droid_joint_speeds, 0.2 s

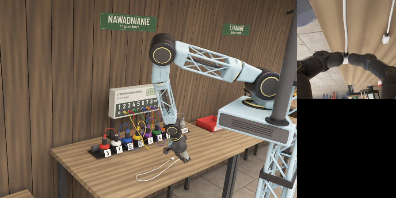R joints -40 72 -23 127 3 1 48, 437 -26 72, -7 -47 -88, 93 -36 12, 7, tips 0 -17 157, 30 126 155, 0 13 159, -30 126 155. Torso joints 776. Camera -219 1374 868, 53 -80 -28, -82 -57 8

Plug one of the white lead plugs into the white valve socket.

[0.24, -0.44, 0.02, 0.12, 0.20, -0.20, 0.16, 1.00, 0.000, 0.000, 0.000, 0.000, 0.000, 0.000, 0.000, 0.000, 0.000, 0.000, 0.000, 0.000, -0.001]
